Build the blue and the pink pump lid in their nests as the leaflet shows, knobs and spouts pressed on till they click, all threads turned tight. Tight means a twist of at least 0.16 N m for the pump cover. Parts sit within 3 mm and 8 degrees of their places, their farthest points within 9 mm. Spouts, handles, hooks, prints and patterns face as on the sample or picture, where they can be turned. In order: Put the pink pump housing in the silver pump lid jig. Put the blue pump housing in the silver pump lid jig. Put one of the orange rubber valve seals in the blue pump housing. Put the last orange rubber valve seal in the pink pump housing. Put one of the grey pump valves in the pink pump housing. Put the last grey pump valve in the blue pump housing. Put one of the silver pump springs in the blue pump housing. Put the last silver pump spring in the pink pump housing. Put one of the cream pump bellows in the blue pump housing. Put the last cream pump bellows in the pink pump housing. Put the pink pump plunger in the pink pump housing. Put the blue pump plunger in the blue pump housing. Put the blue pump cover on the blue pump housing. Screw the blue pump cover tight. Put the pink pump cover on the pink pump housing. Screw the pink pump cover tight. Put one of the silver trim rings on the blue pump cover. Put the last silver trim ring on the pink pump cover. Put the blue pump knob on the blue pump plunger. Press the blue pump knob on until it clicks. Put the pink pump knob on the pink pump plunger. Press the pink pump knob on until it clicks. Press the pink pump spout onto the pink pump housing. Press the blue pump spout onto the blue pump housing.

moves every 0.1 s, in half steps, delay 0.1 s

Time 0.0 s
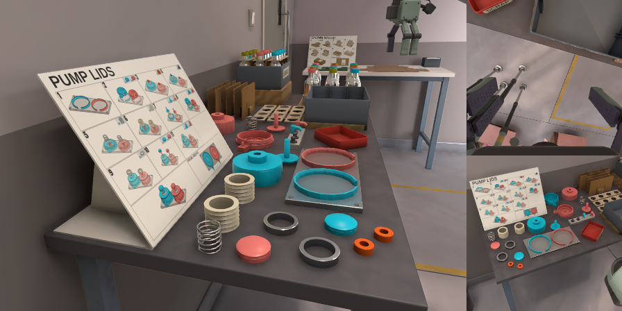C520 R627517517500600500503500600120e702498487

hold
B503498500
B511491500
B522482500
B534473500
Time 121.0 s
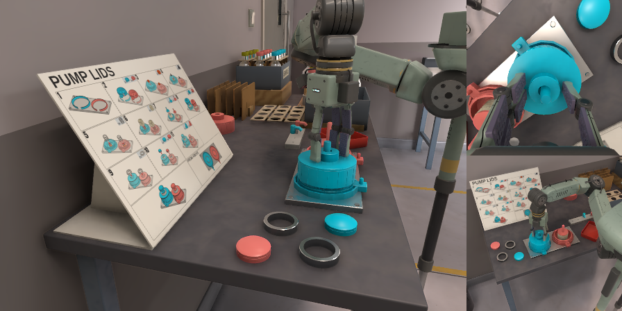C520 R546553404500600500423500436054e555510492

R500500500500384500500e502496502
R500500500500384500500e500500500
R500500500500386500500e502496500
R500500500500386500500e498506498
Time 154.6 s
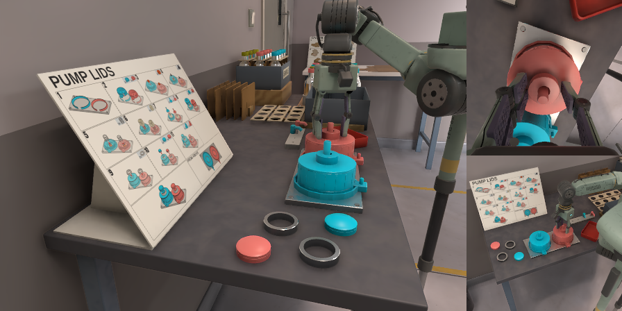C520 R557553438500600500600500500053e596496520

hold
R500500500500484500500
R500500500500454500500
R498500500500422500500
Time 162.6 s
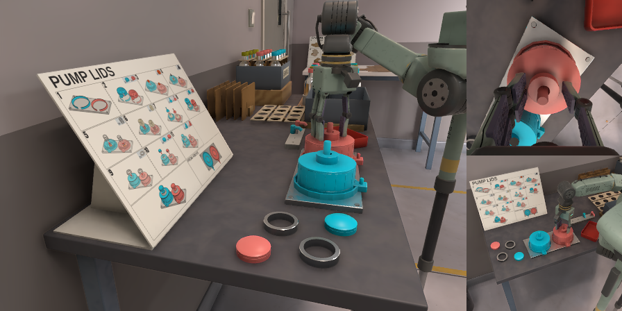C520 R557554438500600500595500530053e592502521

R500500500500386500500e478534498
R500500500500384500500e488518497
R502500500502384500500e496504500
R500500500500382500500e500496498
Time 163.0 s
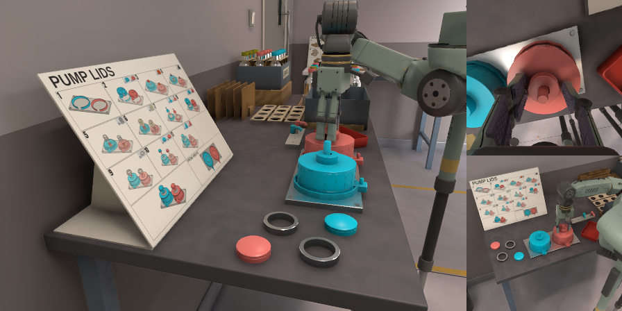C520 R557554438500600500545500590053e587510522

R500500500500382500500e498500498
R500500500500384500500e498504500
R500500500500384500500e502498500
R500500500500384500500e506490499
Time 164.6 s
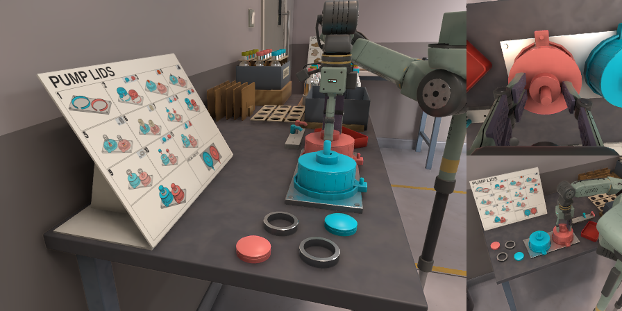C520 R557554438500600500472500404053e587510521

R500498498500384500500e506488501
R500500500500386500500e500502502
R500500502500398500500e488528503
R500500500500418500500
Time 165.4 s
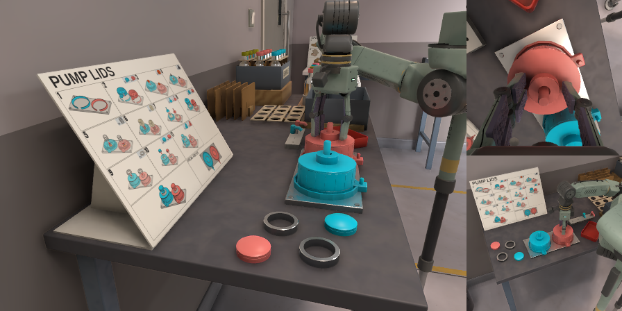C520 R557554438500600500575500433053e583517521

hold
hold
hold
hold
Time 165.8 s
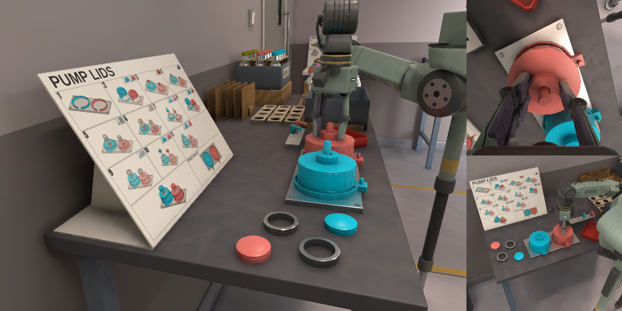C520 R557554438500600500575500433042e583517521

hold
R500500500500506500500e504492500
R500500500500532500500e514474501
R500500500500564500500
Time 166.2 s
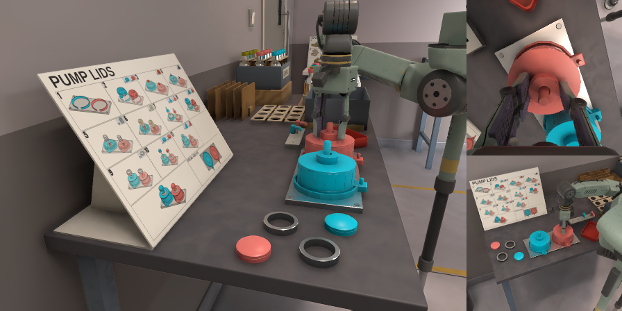C520 R557554438500600500572500431042e584516521

R500500500500592500500e530446501
R500500500500606500500e536436496
R500500500500616500500e540432494
R500500500500616500500e524460496
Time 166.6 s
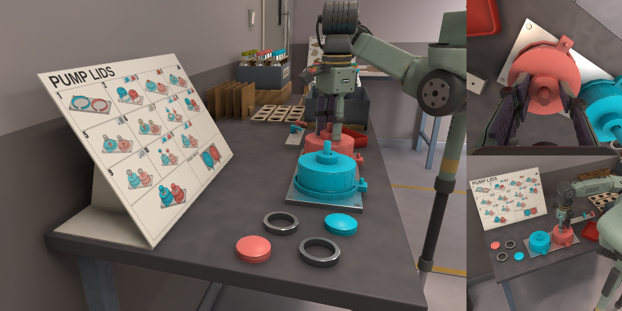C520 R557554438500600500515500401042e589506521

R500500500500618500500e508488499
R500500500500616500500e500500500
R500500500500618500500e500500500
R500500500500618500500e498504500
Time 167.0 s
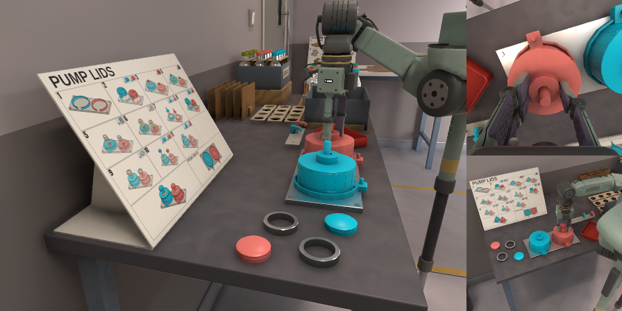C520 R557554438500600500436500423042e592501521

R500500500500616500500e502496500
R500500500500616500500e504492500
R500500500500616500500e500500500
R500500500500618500500e496506500
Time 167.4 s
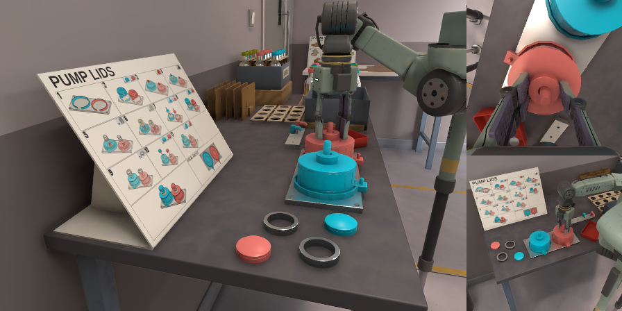C520 R557554438500600500400500494042e593500521

R500500500500616500500e498502500
R500500500500618500500e500498498
R500500500500616500500e498504500
R500500500500620500500e496508500
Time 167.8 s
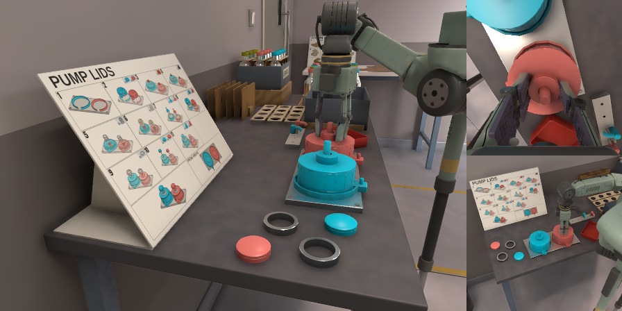C520 R557554438500600500428500569042e593500521

R502500500500618500500e504494500
R502500500500616500500e504494500
R500500500500616500500e500500500
R500500500500616500500e498502500
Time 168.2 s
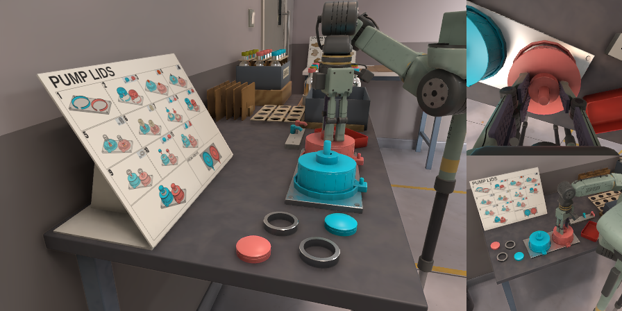C520 R557554438500600500504500600042e593500521

R500500500500616500500e500498498
R500500500500616500500e498504500
R500500500500616500500e496508500
R500500500500614500500e504494500
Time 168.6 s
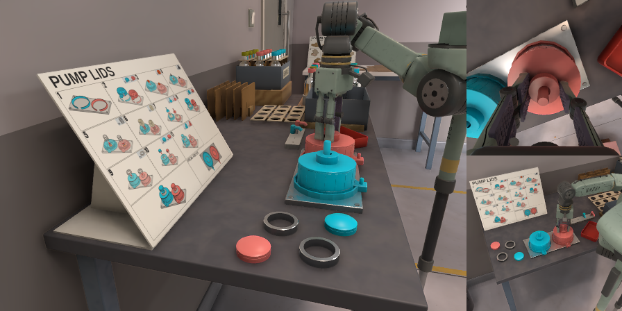C520 R557554438500600500576500565042e593501521

R500500498500602500500
R500500500500586500500
R502500500500552500500
hold
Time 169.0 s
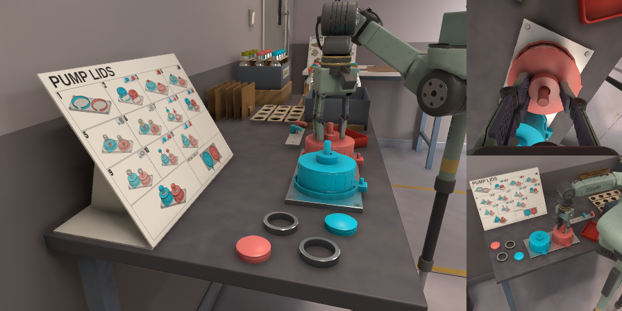C520 R557555438500600500600500504042e595496520

hold
R500500500500500500500
R500500500500500500511
hold
hold
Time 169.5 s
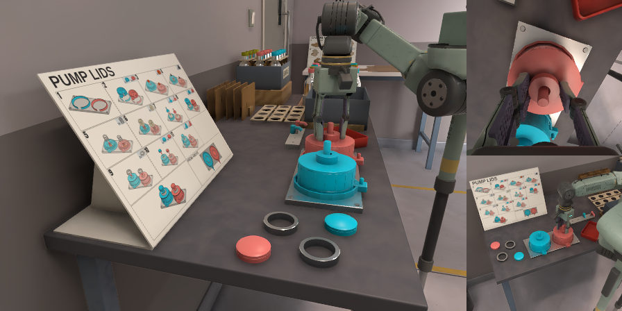C520 R557555438500600500600500500042e596495519

hold
R500500500500494500500
R500500500500468500500
R500500500500438500500
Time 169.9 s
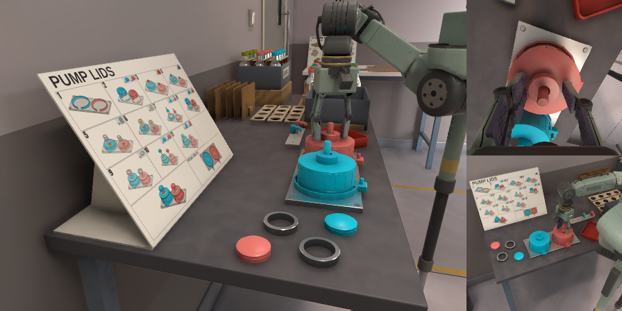C520 R557555438500600500600500502053e596495520

R500500500500410500500
R500500500500394500500
R500500498500384500500e460564504
R500502500502382500500e478532500
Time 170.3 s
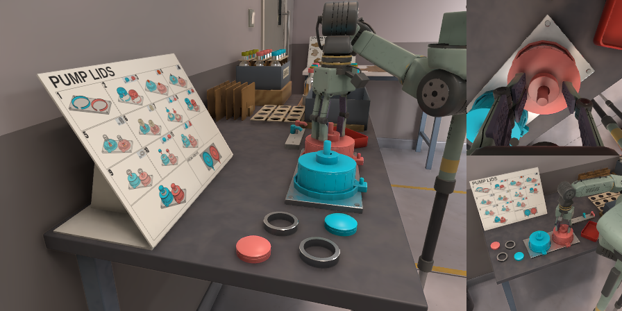C520 R557554438500600500583501556053e590506522

R500502500502384500500e488516499
R500500500500384500500e496506498
R500500500500384500500e502496500
R500500500500384500500e506488499
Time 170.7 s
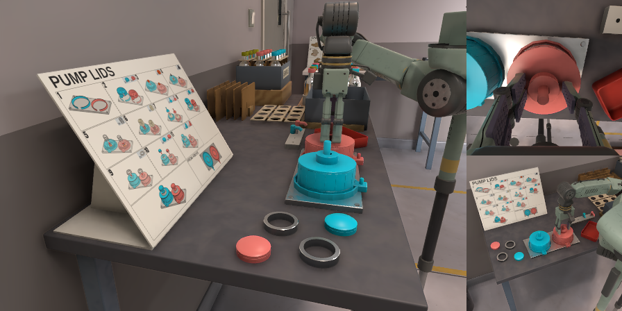C520 R557555438500600500514500599053e587512522

R500500500500382500500e498502498
R500500500500382500500e500502500
R500500500500382500500e502496500
R500498500500384500500e496504498
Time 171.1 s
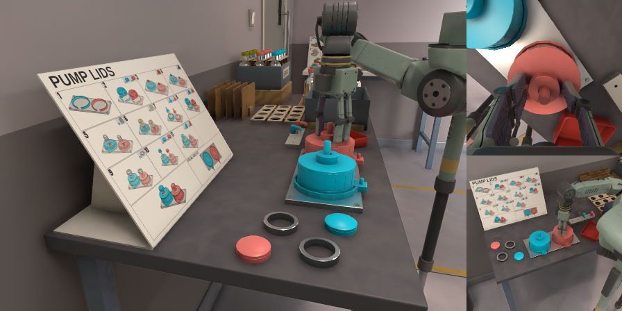C520 R557555438500600500437500577053e587511522

R500500500500382500500e498502500
R500500500500382500500e502496500
R500500500500382500500e498502500
R500500500500384500500e498504500
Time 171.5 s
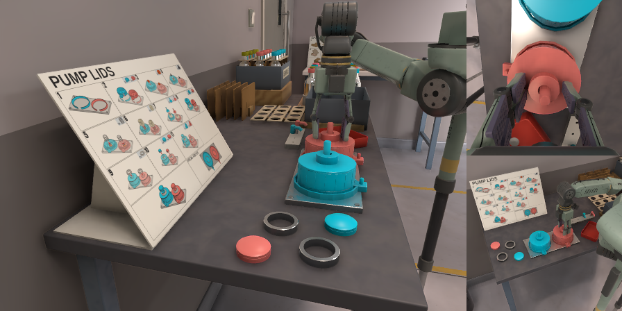C520 R557555438500600500400500505053e587511522

R500500500500384500500e502496500
R500500500500382500500e504494502
R500500500500382500500e500498500
R500500500500384500500e498502500
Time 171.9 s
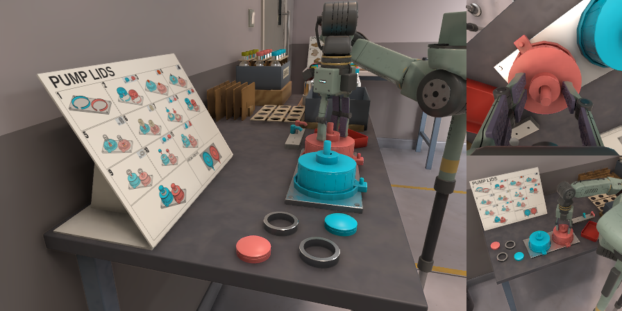C520 R557554438500600500429500430053e587511521

R500500500500384500500e500502502
R500500500500384500500e500500500
R500500500500382500500e500500500
R500500500500384500500e494510501
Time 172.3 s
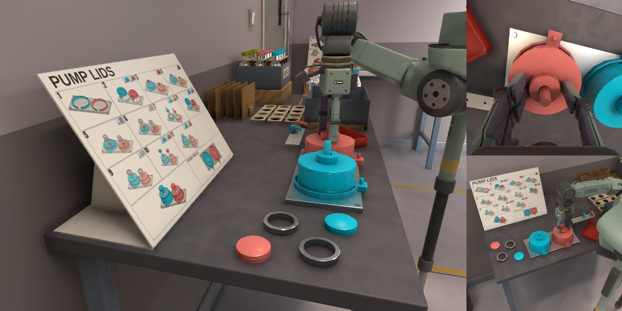C520 R557555438500600500503500400053e587511521

R500500500498398500500e486530499
R500500500498418500500
R500500500500450500500
R500500500502482500500
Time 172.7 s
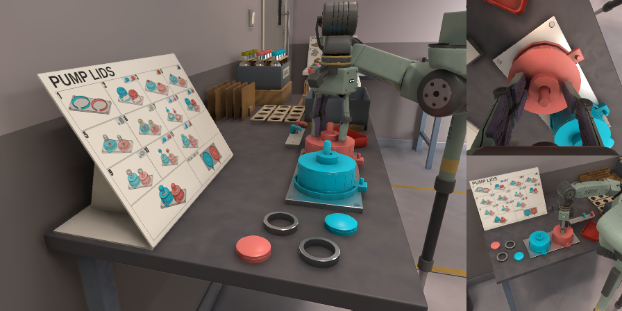C520 R557554438500600499569500428053e584516522

hold
R500500500500500500484
hold
hold
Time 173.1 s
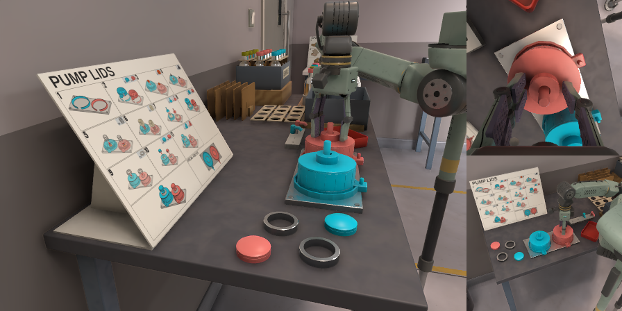C520 R557554438500600500575500434053e583517521

hold
hold
hold
R500500500500502500500
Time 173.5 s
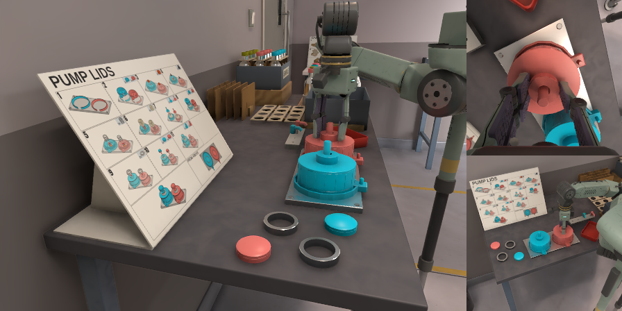C520 R557554438500600500575500433042e583518521

R500500500500512500500
R500500500500528500500e512480503
R500500500500562500500
R500502500500594500500e532444501
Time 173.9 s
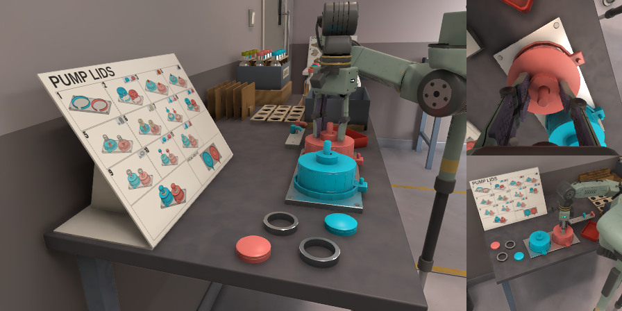C520 R557554438500600500568500427042e584516521

R500502500500614500500e540432500
R500502500500616500500e542430496
R500502500500618500500e528452495
R500502500500618500500e514476497
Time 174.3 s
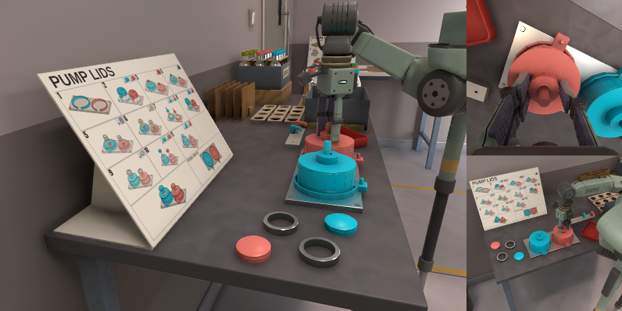C520 R557555438500600500502500400042e591503521

R500502500500616500500e502496500
R500502500500616500500e498506500
R500502500500616500500e494512503
R500502500500618500500e498504500
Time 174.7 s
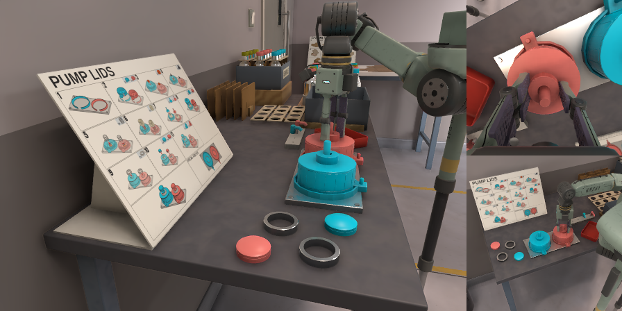C520 R557555438500600500428500431042e593500521

R500502500500616500500e500500500
R500502500500612500500e502496500
R500502500500582500500e496504500
R500502498500550500500
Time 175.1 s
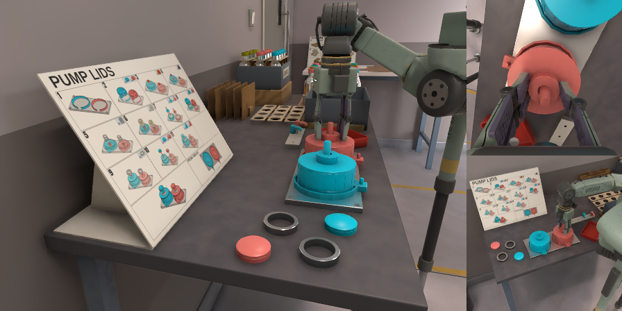C520 R557555438500600500400500505043e593501521

R500502496498526500505
R500500498
hold
hold
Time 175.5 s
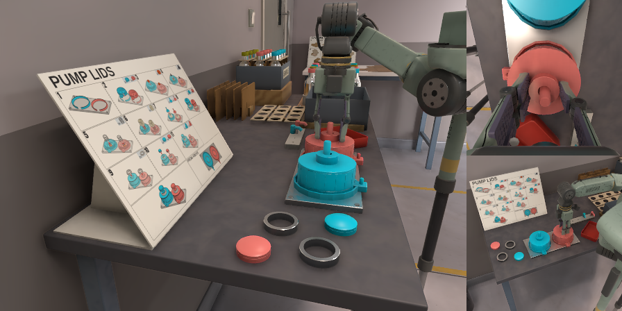C520 R557555438500600500404500528042e593501521

hold
hold
R502500500500528500500e496508500
R502500500500556500500e496508500
R502500500500572498500
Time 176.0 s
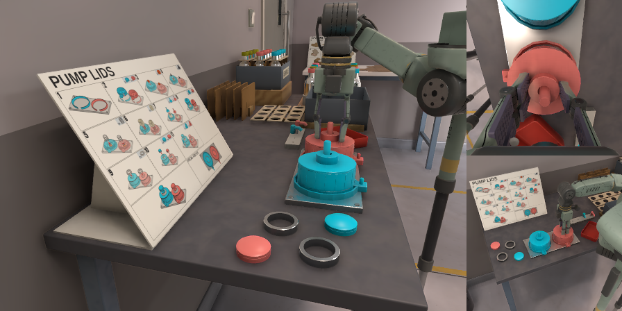C520 R557555438499600500408499539043e592501521

R500500498500568498500e498500500
R500500498500546500500e492512501
hold
R500500498498508500500
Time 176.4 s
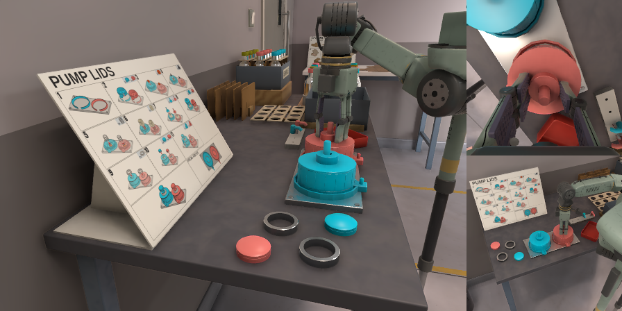C520 R557555438500600501428500569043e592502521

hold
hold
R500500500500506500492
R500500500500528500504
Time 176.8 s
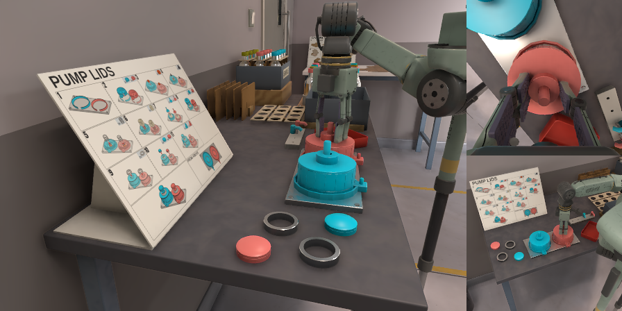C520 R557555438500600500429500571042e592503521

R500500500500554500500e506488497
R502500500500570500500e504494500
R500500498500570500500e498500500
R500500498500548500500
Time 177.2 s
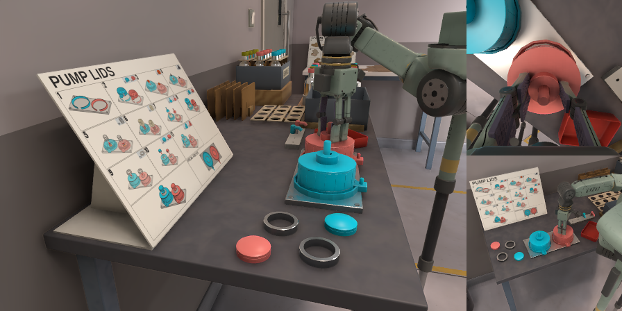C520 R557555438500600500458500591043e593501521

hold
hold
hold
R500502498498504500514
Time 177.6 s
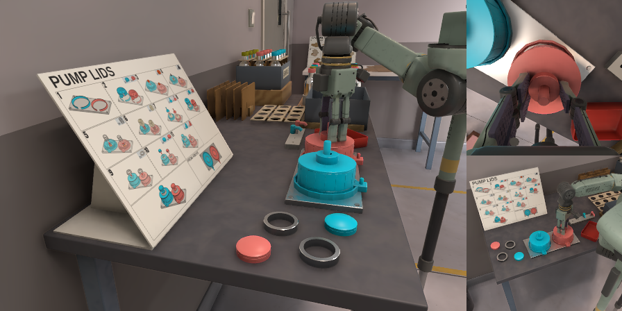C520 R557555438500600501470499595042e592501521

hold
R500500500
hold
hold
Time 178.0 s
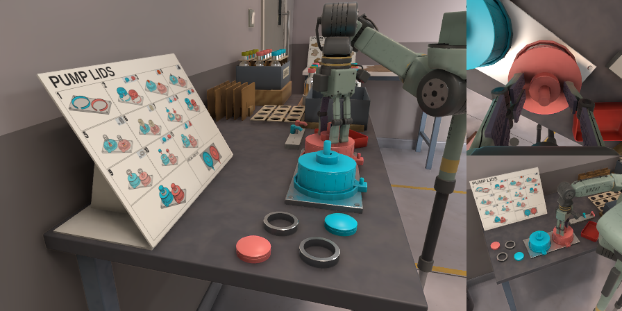C520 R557555438500600500471500596056e593501521

hold
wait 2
R500478500
R500456498500500500516
R498442496
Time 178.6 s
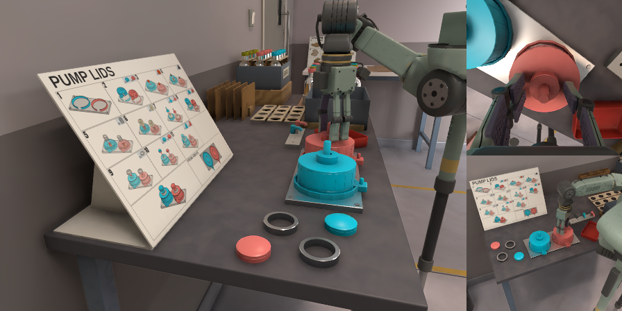C520 R557552438500600500472500596057e593501521

R497446492500502500500
R494458477500504500500
R488476459500506500500e457486470
R480490438500510500500e429494455
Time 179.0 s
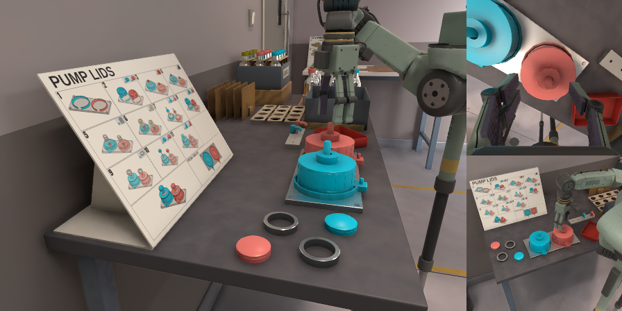C520 R556542435500600500474500596073e592496518

R474498420500512500500e410500441
R470500404500514500500e400502423
R469500394500516500500e395512414
R467502393500516500500e410502406
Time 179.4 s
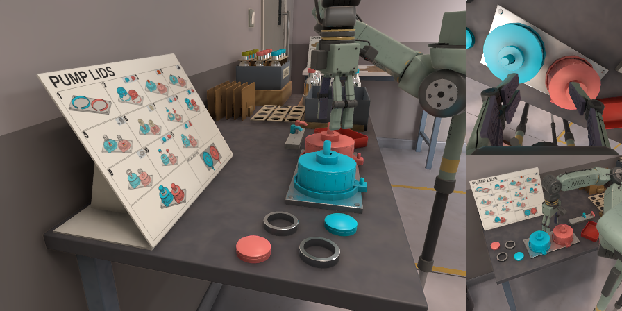C520 R550541418500600500482500598072e574495506

R467502393500516500500e422502403
R468500399498514502500e432508406
R471502408498514502500
R477504426498512500500
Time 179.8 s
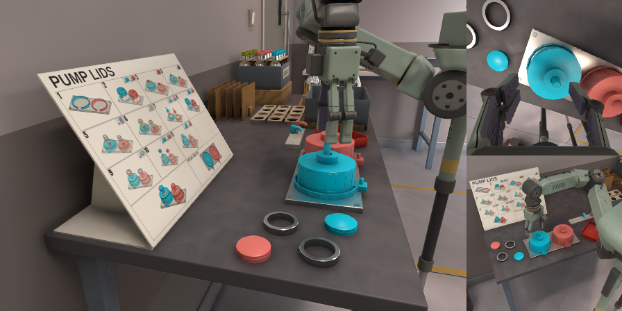C520 R544541396500600500493500600073e557496486

R482510439498510500500
R483520445498508502500
R482532443498508502500e467534447
R479542432500510500500e461542435
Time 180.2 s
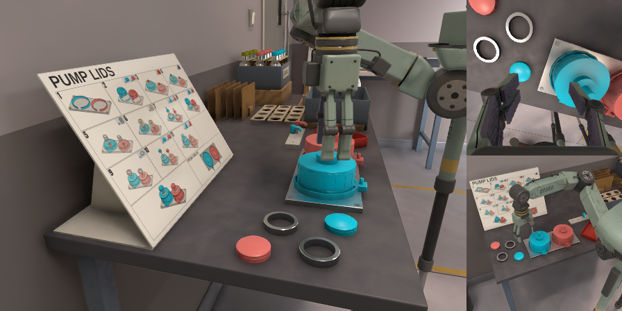C520 R540544383500600500500500600072e551496473

R474550418500512500500
R471554408498512502500
R473556408498512502500
R474552416498512502500
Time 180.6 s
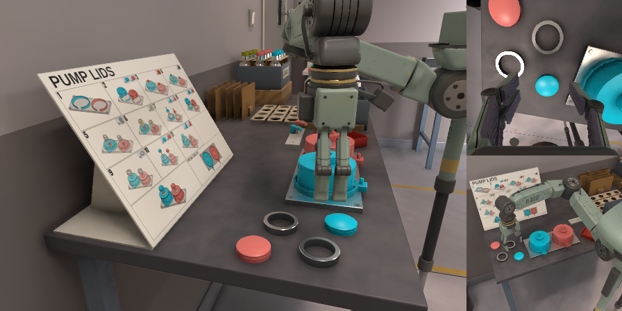C520 R535555366500600500509499600073e544503457

R479548428498512500500e491518431
R485540447498508500500
R489530465498506502500
R492518483
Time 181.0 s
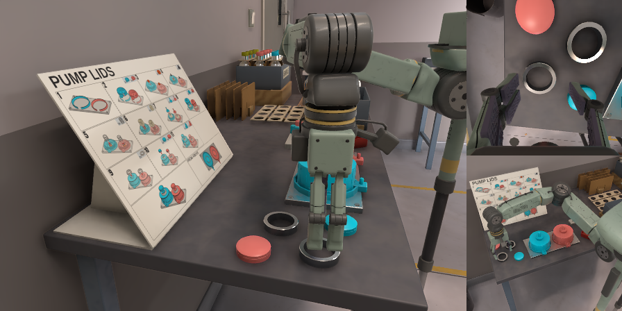C520 R531564352501600500516499599073e542508443

hold
hold
hold
hold
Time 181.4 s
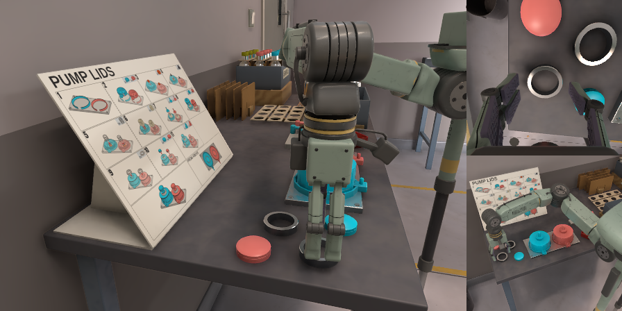C520 R530566351500600500517500599073e541509441

R500512500
R500524502
R500528502
R500524500
hold
